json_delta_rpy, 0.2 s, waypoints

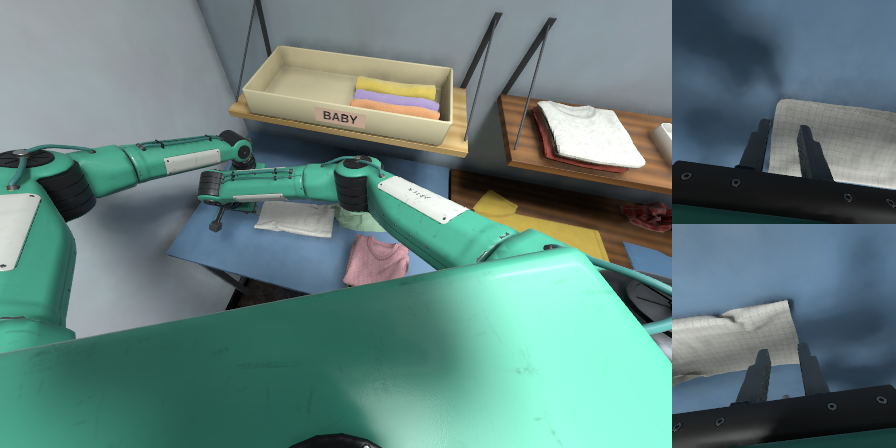R 592 197 98, 26 -14 -95, 34 94 -4, 30. L 691 169 94, 6 -5 -100, -34 -94 3, 30. Base. Camera 123 -10 746, 49 -9 -87, -18 -98 0

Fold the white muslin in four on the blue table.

{"right": {"position": {"x": 0.7, "y": 5.4, "z": 0.7}, "rotation": {"roll": 0.5, "pitch": -0.8, "yaw": -1.2}}, "left": {"position": {"x": -0.9, "y": 0.7, "z": -0.1}, "rotation": {"roll": 0.0, "pitch": 0.1, "yaw": -1.4}}, "base": {"forward": 0.1, "left": 0.0, "turn_left": 0.0}}
